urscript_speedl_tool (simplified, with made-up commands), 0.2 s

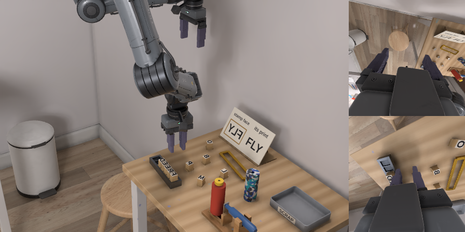R 20 921 1342, 0 100 0, 92 0 38, 31. L 74 668 1673, 0 100 0, 55 0 -83, 94. Base. Camera 1789, 1 51 86, 100 -1 0

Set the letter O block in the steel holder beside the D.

right: speedl(in_tool([0.077, 0.262, 0.002, 0.00, 0.00, 0.39]), a=5)
right: rq_move(171)
left: speedl(in_tool([0.000, 0.000, 0.000, 0.00, 0.00, 0.00]), a=5)
left: rq_move(0)
set_base([0.000, 0.000, 0.00])
